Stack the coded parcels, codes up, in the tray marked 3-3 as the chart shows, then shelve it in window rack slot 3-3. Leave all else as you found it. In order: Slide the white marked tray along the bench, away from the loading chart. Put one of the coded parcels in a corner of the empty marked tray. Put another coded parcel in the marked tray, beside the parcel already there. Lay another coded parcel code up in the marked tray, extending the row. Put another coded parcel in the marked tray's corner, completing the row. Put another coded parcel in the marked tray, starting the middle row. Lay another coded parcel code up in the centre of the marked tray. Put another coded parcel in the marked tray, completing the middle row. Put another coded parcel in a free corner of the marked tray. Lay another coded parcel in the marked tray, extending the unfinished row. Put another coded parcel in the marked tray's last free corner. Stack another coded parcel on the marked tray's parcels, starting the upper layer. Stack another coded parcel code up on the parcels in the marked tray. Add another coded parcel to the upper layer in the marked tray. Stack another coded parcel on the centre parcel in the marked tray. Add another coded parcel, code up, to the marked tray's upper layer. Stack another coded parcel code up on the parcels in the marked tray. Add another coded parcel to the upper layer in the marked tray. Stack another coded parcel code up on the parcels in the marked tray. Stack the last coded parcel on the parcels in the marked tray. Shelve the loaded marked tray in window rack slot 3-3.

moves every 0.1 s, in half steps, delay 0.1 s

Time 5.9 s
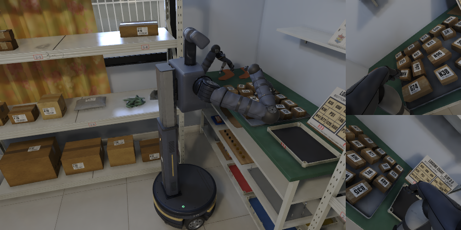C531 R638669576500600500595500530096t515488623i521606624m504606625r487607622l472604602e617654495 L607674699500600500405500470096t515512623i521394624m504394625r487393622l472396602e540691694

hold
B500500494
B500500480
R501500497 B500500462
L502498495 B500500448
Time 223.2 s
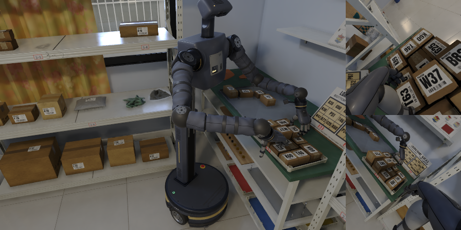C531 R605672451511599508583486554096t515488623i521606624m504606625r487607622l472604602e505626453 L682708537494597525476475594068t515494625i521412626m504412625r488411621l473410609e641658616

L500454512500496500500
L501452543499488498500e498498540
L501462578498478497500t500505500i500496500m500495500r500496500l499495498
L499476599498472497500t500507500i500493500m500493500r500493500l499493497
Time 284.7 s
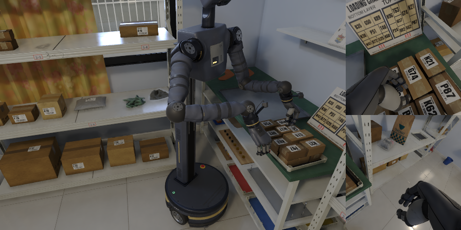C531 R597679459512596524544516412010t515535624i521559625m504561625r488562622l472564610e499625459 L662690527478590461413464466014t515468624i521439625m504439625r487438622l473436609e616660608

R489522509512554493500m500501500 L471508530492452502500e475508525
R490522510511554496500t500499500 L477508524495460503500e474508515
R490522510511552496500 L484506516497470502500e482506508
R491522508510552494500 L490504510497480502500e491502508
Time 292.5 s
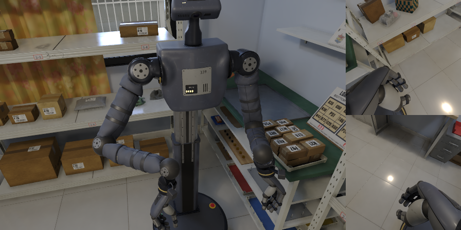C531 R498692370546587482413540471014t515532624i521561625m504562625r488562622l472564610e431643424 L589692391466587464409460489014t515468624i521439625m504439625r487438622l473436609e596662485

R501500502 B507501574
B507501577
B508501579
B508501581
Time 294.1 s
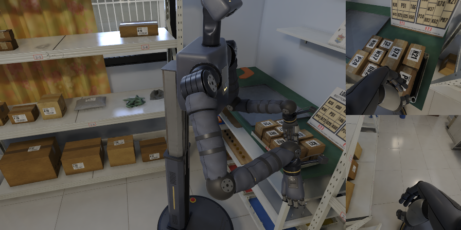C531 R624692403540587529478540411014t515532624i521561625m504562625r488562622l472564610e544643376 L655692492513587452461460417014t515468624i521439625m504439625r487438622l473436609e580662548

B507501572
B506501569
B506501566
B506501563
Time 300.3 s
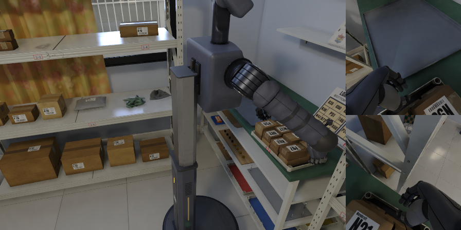C531 R679712477516587546532540414014t515532624i521561625m504562625r488562622l472564610e628630412 L654711573538587468515460410014t515468624i521439625m504439625r487438622l473436609e577628603

R498548508 L502546492
R498536504 L500536496
R498528501 L499528498
R497526499 L499524498
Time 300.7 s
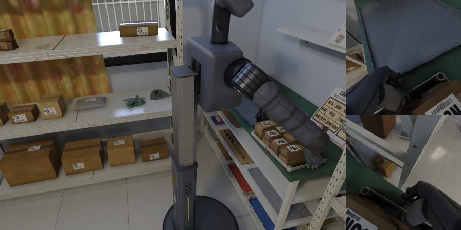C531 R679723479517587546532540414014t515532624i521561625m504562625r488562622l472564610e626635418 L654723571538587468515460410014t515468624i521439625m504439625r487438622l473436609e578634597

R498524501 L499524498
R501522502 L500524500
R500514500 L500514500
hold
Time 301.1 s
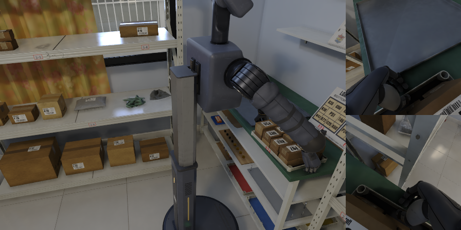C531 R679728479517587546532540414014t515532624i521561625m504562625r488561621l472564610e625637420 L654728571538587468515460410014t515468624i521439625m504439625r487439621l473436609e578636595

R498504501
Lt500499500
Rr499503501 Lr500497501
R498506504r499504501 L501504497
R498506505t500504500i500496500m500496500r499498501l500495500 L502506495i500504500m500504500r500502501l500504500
Rt500505500r500497501l500494500 Li500505500r500503501l500505500
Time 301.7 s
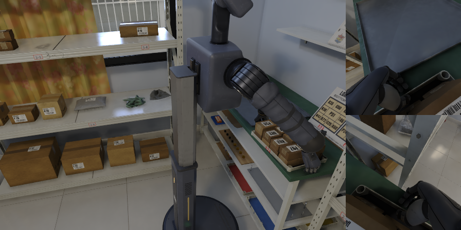C531 R679728479517587546532539414014t515532624i521561625m504561625r488560621l472564610e625637420 L654728571538587468515460409014t515468625i521439625m504439625r488440621l473436609e579636594

Ri500495500m500496500l500494500 Li500505500m500504500r499503501l500505500
Rt500504500i500495500m500495500r500496501l500494500 Li500505500m500504500r499503501l500505500
R498504501t500504500i500495500r500497501l500495500 Li500505500m500504500r500504501l500505500
Rt500499500i500495500m500496500r500496501 Li500505500m500504500l500505500
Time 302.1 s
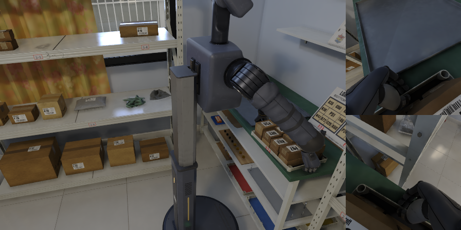C531 R679728480517587546532539414003t515537625i521555626m504555625r488554621l472555610e625638421 L654729571538587468515460410008t515467624i521445626m504445625r487446621l473443609e579636594

Rt500507498i500497499m500499500r499500500l500497500 Lt500498500i500502500m500499500r500502500
Rt502522491i499490496m500496498r500498499 Lt501488497i499505498m500502499r500503500l500503500
Rt505536482i499484492m500493496r500496498 Lt503475490i499512494m501505497r500503500l500504500
Rt506538478i498481490m501491494r501496498 Lt505465482i498519490m501509495
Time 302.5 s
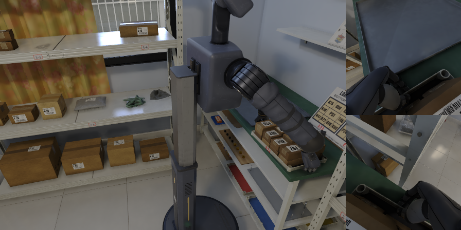C531 R679729480517587546532540414000t515539624i521553625m504553625r487552621l472552610e625638421 L654729571538587468515460410002t515464624i521449625m504447625r488450622l473447609e579636594

Rt505538478i497481490m501490494l501499499 Lt505464480i498520489m501508495r501506497
Rt504536481i493484492m501492496 Lt505464481r501506497
Rt503529486i497486493m500493497r501497499l500499500 Li498520490m500508497l500501500
Rt504533483i498484492m500492496
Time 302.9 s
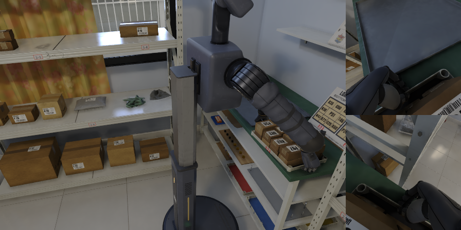C531 R679729480517587546532539414000t515539624i523552625m505553624r488552621l473551609e625638421 L654729570537587468515460409000t515463623i521450625m505449623r488450622l473450609e579636594

R500500500t505536480i495482491m500491496 Lm500507497
R500496500t503530485i496485493m500493497 L498496501
R499492498t504531484 L498490501
R499484498t505534482i499482492m501491496r500496498 L501482502
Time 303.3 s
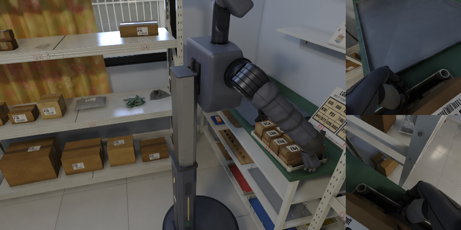C531 R679729480517587546532539414000t515540624i520552625m504553625r488552621l472550609e625638421 L654729570537587468515461409000t515463624i520450625m505449624r488450622l473451609e579636594

R499474498t506538479i499480491m501490495r500495498 L501474502
R500466500t506537479i499480490e510484485 L498468501
R498462497e510482485 L496466500e500484521
R499466498r501494497e507486484 L497464502
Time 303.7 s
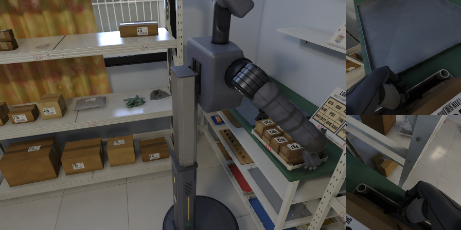C531 R679724480517587546532539414000t515540624i522552625m504553625r487552621l472550609e626635418 L654724571537587468515461409000t515462624i520449625m505449624r488450622l473451609e578634597

R499472498 L497470502m500508496r501507496
R499478498 L498478501
R500482496 L498482501
R498488497
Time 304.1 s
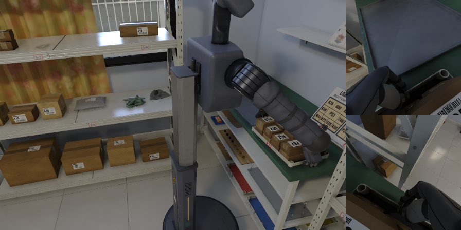C531 R679720480517587546532539414000t515540624i521552625m504553625r487552621l472550609e627634416 L654720571537587468515461409000t515462624i520449625m504449624r487450621l473451609e578632599

L497492502
hold
hold
R499488498 L497488502
R499478498 L497478502
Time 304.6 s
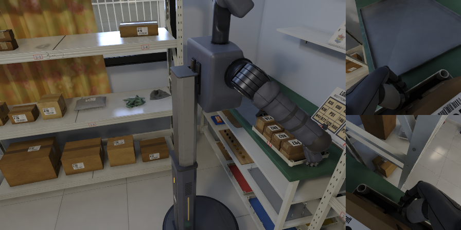C531 R679719480517587546532539414000t515540624i521552625m504553625r487552621l472550609e627633416 L655719571537587468515461409000t515462624i520449625m504449624r487450621l473451609e578632599

R499470498 L497470502
R498466497 L496466500
R498458497 L496460500
R498452497 L497452502
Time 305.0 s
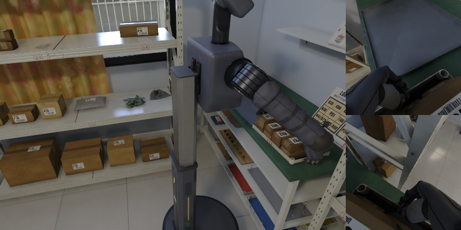C531 R679713480517587546532539414000t515540624i521552625m504553625r487552621l472550609e628631414 L654713571537587468515461409000t515462624i520449625m504449624r487450621l473451609e577630602

R498446497e511476482 L498444501e500476521
R498440497e512472481 L498440501e500472521
R499432498e510474481 L497434502e498472522
R499426498e510474481 L496428500e498472522
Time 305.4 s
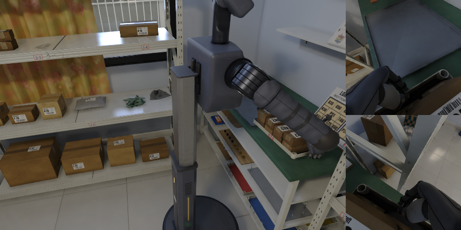C531 R679702480517587546532539414000t515540624i521552625m504553625r487552621l472550609e630626410 L655702571537587468515461409000t515462624i520450625m504449624r487450621l473451609e577624606

R496424498e510472481 L497422502e498472522
R496422498e511470482 L496422500e497470520
R498422497e510470485 L497422502e499470519
R499422498e511470487 L497422502e500470516
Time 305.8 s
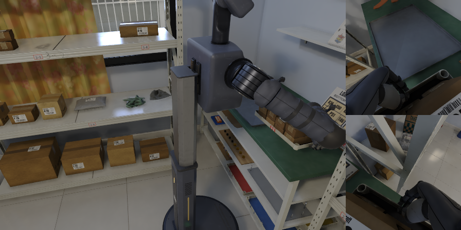C531 R679686480517587546532539414000t515540624i521552625m504553625r487552621l472550609e632620407 L654687571537587468515461409000t515462624i520449625m504449624r487450621l473451609e577618610

R499422498e509470488 L496422500e502470515
R498420497e509470488 L498420501e502470512
R496420498e508470491 L497420502e502470512
R498420497e509472492 L496420500e504470511
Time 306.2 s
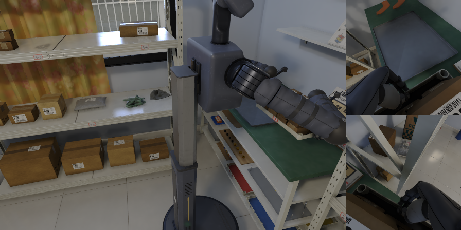C531 R679671480517587546532539414000t515540624i521552625m504553625r487552621l472550609e635614405 L655671571537587468515461409000t515462624i520450625m504449624r487450621l473451609e578612612

R498422497e510470494 L496420500e505470509
R498422497e510470497 L497420502e505470509
R499420498e510470497 L497420502e507468508
R496422498e511470499 L497422502e506468506
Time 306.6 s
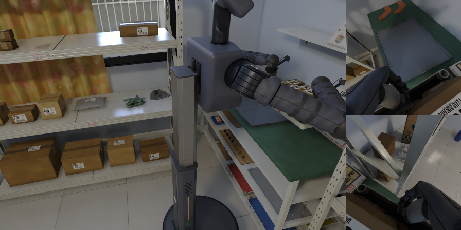C531 R679657480517587546532539414000t515539624i521552625m504553625r487552621l472550609e636609405 L655656571538587468515461409000t515462624i520450625m504449624r487450621l473451609e579607614

R496420498e509468500 L497422502e507468505
R498420497502500499500e510468501 L496420500e507468505
R498420497e511468503 L496420500e508468502
R498422497e511464503 L497420502e509472500
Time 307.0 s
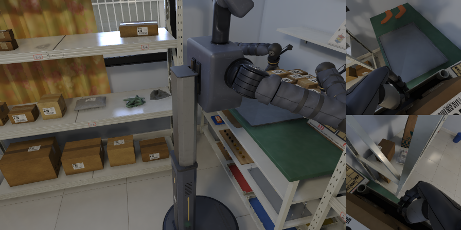C531 R679639480517587546533539414000t515539624i521552625m504553625r487552621l472550609e639601405 L654639571537587468515461409000t515462624i520450625m504449624r487450621l473451609e582599615

R499422498e512448500 L497420502e508460502
R497420499e510434497 L497422502e507442505
R496420498e507426496 L496420500e505430504
R496420498e504422495 L496418500e503424505
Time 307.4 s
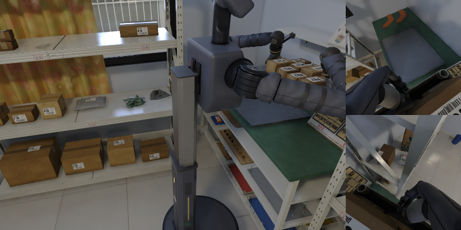C531 R679625480517587546533539414000t515540624i521552625m504553625r487552621l472550609e641592406 L655625571537587468515461409000t515462624i520450625m504449624r487450621l473451609e583592615

R496420498e498422497 L496420500499500498500t505465481i499519490r502507496e497424502
R498420497e496424498 L496420500e495426498
R498422497e492426498 L496422500e492430498
R496426498e488430500 L496426500e491432496
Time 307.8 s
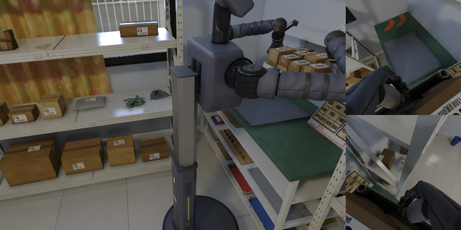C531 R679609480517587546533539414000t515540624i521552625m504553625r487552621l472550609e641576406 L655608571538587469514461409000t515463624i521450625m504449624r488451621l473451609e583576615

R496432498e487436501 L496432500e490438494
R496438498e487444501 L496438500e489444493
R496444498e487450501 L496444500e489450493
R498450497e487456501 L496450500e489456493
